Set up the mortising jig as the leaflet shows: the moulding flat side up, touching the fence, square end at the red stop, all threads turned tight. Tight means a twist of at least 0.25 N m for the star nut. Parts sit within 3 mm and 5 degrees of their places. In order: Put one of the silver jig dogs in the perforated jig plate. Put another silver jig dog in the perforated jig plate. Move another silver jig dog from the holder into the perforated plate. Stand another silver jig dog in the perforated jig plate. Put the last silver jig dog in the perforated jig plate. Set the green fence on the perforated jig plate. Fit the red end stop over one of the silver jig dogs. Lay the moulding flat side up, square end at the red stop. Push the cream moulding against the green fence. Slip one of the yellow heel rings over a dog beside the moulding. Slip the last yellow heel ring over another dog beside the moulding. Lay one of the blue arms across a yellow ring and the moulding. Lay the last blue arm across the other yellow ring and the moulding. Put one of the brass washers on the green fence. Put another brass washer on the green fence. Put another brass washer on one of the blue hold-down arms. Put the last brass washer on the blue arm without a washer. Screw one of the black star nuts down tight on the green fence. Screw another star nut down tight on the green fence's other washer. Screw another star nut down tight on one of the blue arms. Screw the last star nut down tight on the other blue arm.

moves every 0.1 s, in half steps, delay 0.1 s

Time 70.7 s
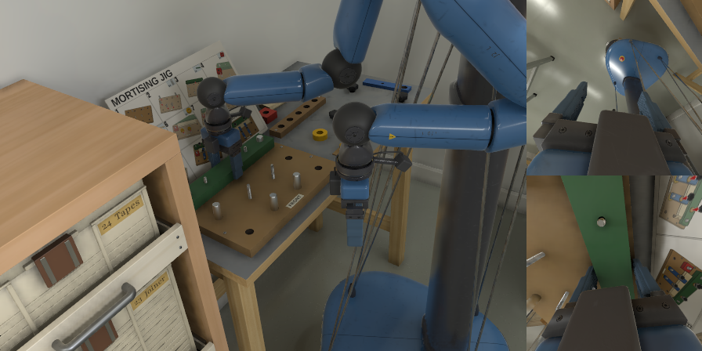C536 R456692522500600500421500561066e534633537 L528672437500600500515500599094e607609426

R500466500
R501464506
R503464517
R511466540
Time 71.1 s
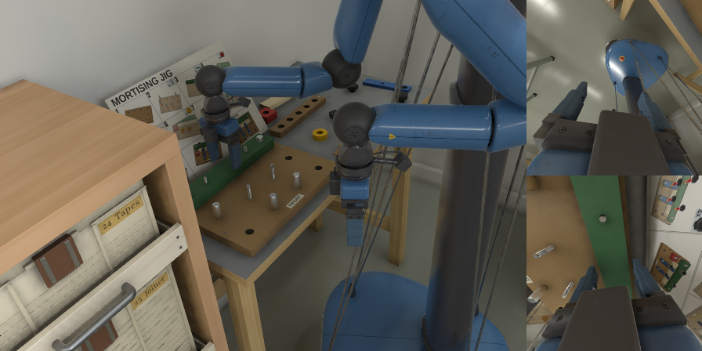C536 R456684523500600500421500561066e534633537 L528672437500600500515500599094e607609426

R523470565500502500500
R546476582
R569482589500502500500
R586488587
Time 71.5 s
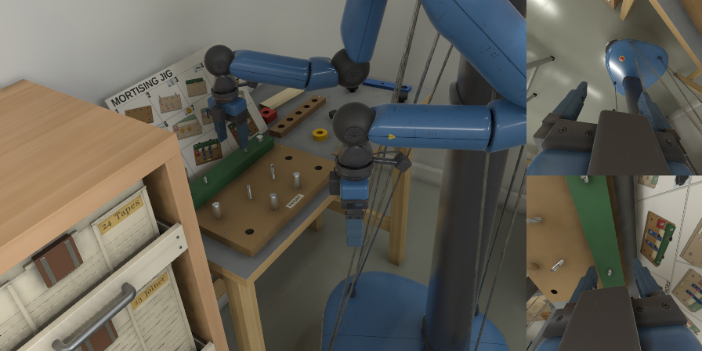C536 R463678538500600500421500562066e540635541 L528672437500600500515500599094e607609426

R592494581
R594500580502502499500
R591504584
R581508590
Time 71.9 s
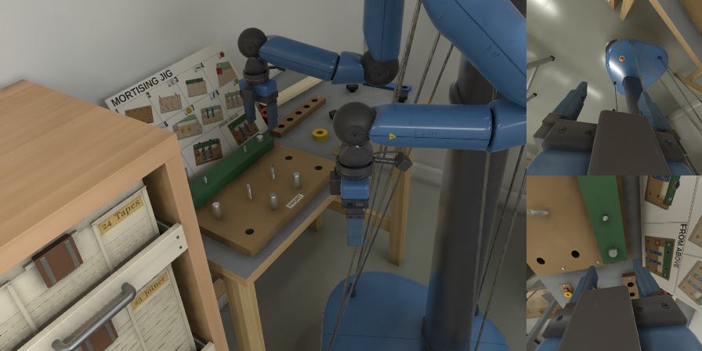C536 R484677556500600500422500563066e558637542 L528672437500600500515500599094e607609426

R567510598502502499500
R540514611
R507520618
R474524616502502499500
